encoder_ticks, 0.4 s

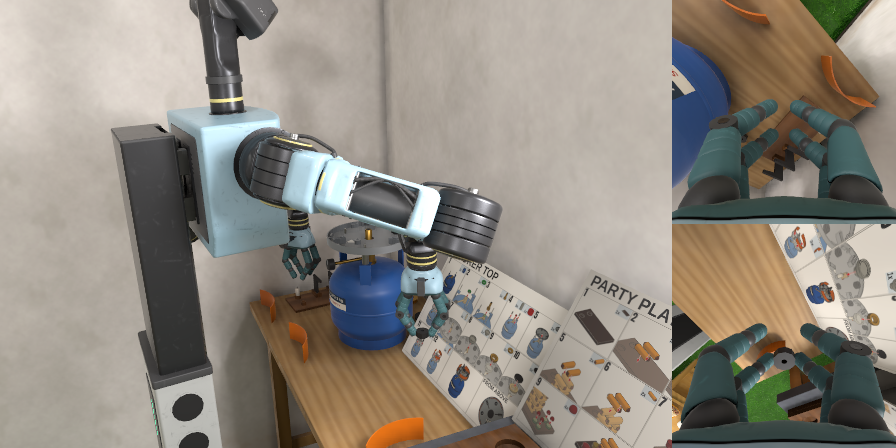R joints 72 50 -101 119 -114 74 -71, 368 -156 897, 1 0 -100, 81 -58 1, 34, tips 19 -25 131, 19 25 131, -19 18 131, -19 -18 130. L joints -24 29 12 121 31 -98 -50, 302 359 846, -1 0 -100, -57 82 0, 12, tips 18 14 131, 19 -14 131, -19 -14 131, -19 14 131. Torso joints 788. Base. Camera -209 -1041 1466, 39 87 -31, 90 -42 -5
2862,2615,903,3402,755,2895,1242,34,19,-25,131,19,25,131,-19,18,131,-19,-18,130,1770,2376,2183,3423,2405,931,1477,12,18,14,131,19,-14,131,-19,-14,131,-19,14,131,788,0,0,2048

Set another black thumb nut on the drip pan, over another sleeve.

2935,2380,988,3338,869,3025,1337,34,19,-25,131,19,25,131,-19,1,125,-19,-1,124,1769,2376,2184,3424,2405,931,1477,12,18,14,131,19,-14,131,-19,-14,131,-19,14,131,788,0,0,2048
